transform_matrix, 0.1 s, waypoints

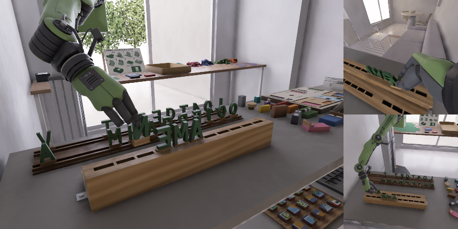R 111 -807 162, 49 21 -85, 27 -96 -8, 2, tips 15 34 125, 16 57 126, 7 44 71, -10 40 64. Base. Camera 49 -1249 321, 30 90 -32, 94 -33 -3
matrix: 0.828 0.275 0.488 0.111 0.196 -0.958 0.208 -0.807 0.525 -0.077 -0.848 0.162; gripper: 0.002; thumb: 0.015 0.034 0.125; index: 0.016 0.057 0.126; middle: 0.007 0.044 0.071; ring: -0.010 0.040 0.064
base: 0.000 0.000 0.000

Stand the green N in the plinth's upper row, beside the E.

matrix: 0.837 0.167 0.521 0.114 0.113 -0.985 0.134 -0.821 0.536 -0.054 -0.843 0.154; gripper: 0.000; thumb: 0.015 0.037 0.124; index: 0.016 0.053 0.124
